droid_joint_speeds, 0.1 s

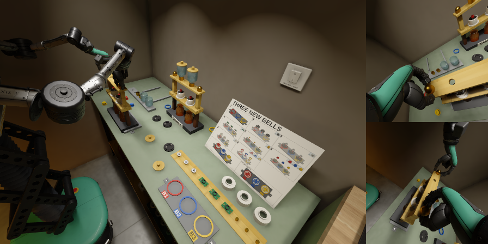R joints 68 22 -59 74 90 -78 -48, 520 -5 1049, 0 0 -100, -1 100 0, 32, tips 15 23 124, 24 70 125, 7 71 125, -9 40 64, -21 39 59. L joints 48 51 -45 113 36 -87 56, 518 225 1052, 1 0 -100, -98 -21 -1, 33, tips 15 -23 124, 24 -71 125, 6 -71 125, -10 -40 65, -21 -39 58. Torso joints 361. Base. Camera 305 -808 1443, 48 61 -62, 80 -59 4

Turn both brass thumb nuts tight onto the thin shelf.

[0.01, -0.02, 0.00, -0.05, 0.02, -0.02, -0.03, 0.66, 0.000, 0.000, 0.000, 0.000, 0.000, 0.000, 0.000, 0.000, 0.000, 0.000, 0.000, 0.010, 0.000, 0.000, 0.000, 0.01, -0.01, 0.00, -0.03, 0.00, 0.01, -0.01, 0.65, 0.000, 0.000, 0.000, 0.000, 0.000, 0.000, 0.000, 0.000, 0.000, 0.000, 0.000, 0.000, -0.001, -0.003, 0.010, 0.000, 0.000, 0.000, 0.00]
